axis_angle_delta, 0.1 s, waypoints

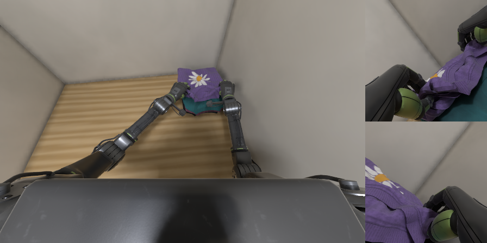R 639 -233 98, 67 -5 -74, 74 -6 67, 6, tips 12 41 122, 21 60 125, 4 62 125, -13 58 122, -27 59 109. L 609 -26 103, 56 -37 -74, -61 41 -67, 1, tips 19 -44 121, 21 -61 125, 4 -60 125, -13 -56 122, -28 -58 109. Base. Head 0 60. Camera 90 0 647, 50 0 -87, 0 -100 0

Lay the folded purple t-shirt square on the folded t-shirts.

right position: -0.3 0.0 -0.4; rotation: 0.37 0.72 -0.59 0.1; gripper: 0.0; thumb: 0.6 1.9 -0.8; index: -0.1 -1.2 -0.4; middle: 0.0 -0.8 -0.3; ring: 0.0 -0.2 0.0; little: 0.0 0.1 0.0
left position: -0.3 0.0 -0.4; rotation: 0.01 -0.57 0.82 0.3; gripper: 0.0; thumb: -0.1 -1.5 -0.7; index: 0.0 1.4 -0.5; middle: 0.1 0.4 -0.2; ring: 0.0 0.0 0.0; little: 0.0 -0.1 0.0
base: 0.0 0.0 0.0
head: -0.1 0.0
